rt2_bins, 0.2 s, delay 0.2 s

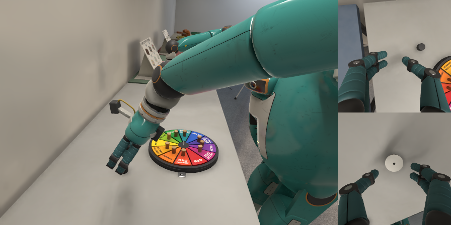R 459 -440 72, 1 0 -100, -61 -79 0, 68, tips 0 -44 145, 12 42 147, -12 41 146. L 508 282 141, 45 -9 -89, -18 -98 1, 32, tips 0 25 146, 12 -24 146, -12 -24 147. Base. Camera 377 701 460, 6 -91 -41, -99 -9 5

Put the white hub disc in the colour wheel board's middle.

0 128 128 128 128 128 128 116 128 128 128 128 128 128 128 128 128 128 128 128 128 128 128 191 128 128 128 128 128 128 128 128 128 128 128 128
